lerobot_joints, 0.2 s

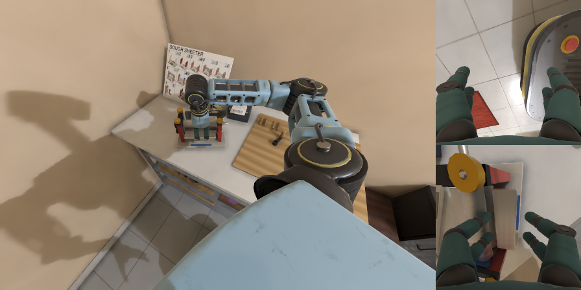R joints 68 68 -70 117 -110 93 90, 458 -309 909, 17 -15 -97, -71 67 -22, 49, tips 19 -33 131, 19 32 131, -19 32 131, -19 -33 131. L joints -13 22 -45 43 -163 18 -57, 93 290 374, 0 0 -100, 0 -100 0, 112, tips 19 66 131, 19 -66 131, -19 -66 131, -19 66 131. Torso joints 661. Base. Head -44 52. Camera 106 -53 1355, 44 -43 -78, -70 -72 0
{"right_j1.pos": 68.4, "right_j2.pos": 67.7, "right_j3.pos": -70.3, "right_j4.pos": 116.5, "right_j5.pos": -110.3, "right_j6.pos": 92.8, "right_j7.pos": 89.6, "right_grip.pos": 44, "right_thumb_x.pos": 18.8, "right_thumb_y.pos": -32.8, "right_thumb_z.pos": 131.2, "right_index_x.pos": 18.6, "right_index_y.pos": 32.3, "right_index_z.pos": 130.6, "right_middle_x.pos": -18.6, "right_middle_y.pos": 32.3, "right_middle_z.pos": 130.8, "right_ring_x.pos": -18.6, "right_ring_y.pos": -32.9, "right_ring_z.pos": 131.0, "left_j1.pos": -13.3, "left_j2.pos": 22.1, "left_j3.pos": -45.2, "left_j4.pos": 42.6, "left_j5.pos": -162.8, "left_j6.pos": 18.4, "left_j7.pos": -57.4, "left_grip.pos": 100, "left_thumb_x.pos": 18.6, "left_thumb_y.pos": 66.1, "left_thumb_z.pos": 131.0, "left_index_x.pos": 18.6, "left_index_y.pos": -66.1, "left_index_z.pos": 131.0, "left_middle_x.pos": -18.6, "left_middle_y.pos": -66.1, "left_middle_z.pos": 131.0, "left_ring_x.pos": -18.6, "left_ring_y.pos": 66.1, "left_ring_z.pos": 131.0, "t1.pos": 661.3, "forward.pos": 0.0, "left.pos": 0.0, "turn_left.pos": 0.0, "pan.pos": -44.3, "tilt.pos": 51.5}

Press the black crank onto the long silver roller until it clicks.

{"right_j1.pos": 70.6, "right_j2.pos": 68.2, "right_j3.pos": -68.7, "right_j4.pos": 116.9, "right_j5.pos": -107.6, "right_j6.pos": 95.8, "right_j7.pos": 90.2, "right_grip.pos": 44, "right_thumb_x.pos": 18.8, "right_thumb_y.pos": -32.6, "right_thumb_z.pos": 131.3, "right_index_x.pos": 18.6, "right_index_y.pos": 32.1, "right_index_z.pos": 130.6, "right_middle_x.pos": -18.6, "right_middle_y.pos": 32.1, "right_middle_z.pos": 130.8, "right_ring_x.pos": -18.6, "right_ring_y.pos": -33.1, "right_ring_z.pos": 131.1, "left_j1.pos": -13.3, "left_j2.pos": 22.0, "left_j3.pos": -45.2, "left_j4.pos": 42.6, "left_j5.pos": -162.8, "left_j6.pos": 18.4, "left_j7.pos": -57.4, "left_grip.pos": 100, "left_thumb_x.pos": 18.6, "left_thumb_y.pos": 66.1, "left_thumb_z.pos": 131.0, "left_index_x.pos": 18.6, "left_index_y.pos": -66.1, "left_index_z.pos": 131.0, "left_middle_x.pos": -18.6, "left_middle_y.pos": -66.1, "left_middle_z.pos": 131.0, "left_ring_x.pos": -18.6, "left_ring_y.pos": 66.1, "left_ring_z.pos": 131.0, "t1.pos": 661.4, "forward.pos": 0.1, "left.pos": 0.0, "turn_left.pos": 0.0, "pan.pos": -44.3, "tilt.pos": 51.5}
